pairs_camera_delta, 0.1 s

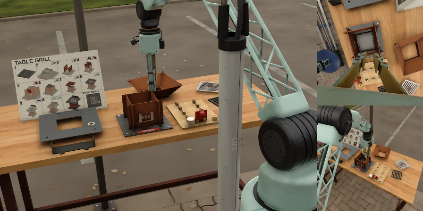R -28 -97 1829, 4 90 43, 8 -43 90, 28. Camera 852, -5 -90 -42

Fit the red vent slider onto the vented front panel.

position x=+31 y=+4 z=-12 rotation rx=+0.2 ry=+8.8 rz=+3.6 grip=+4
